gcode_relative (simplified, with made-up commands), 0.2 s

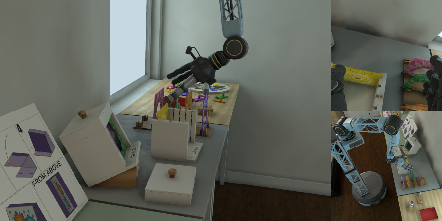R 547 -388 215, 74 -28 -61, -25 -96 13, 152, tips 0 -95 175, 30 93 177, 0 93 177, -30 92 177. Camera 766 1013 533, -13 -95 -27, -99 13 4

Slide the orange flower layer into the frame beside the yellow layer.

G91 G1 X-23.8 Y-35.3 Z0.6 A0.1 B0.7 C0.0 S151.9
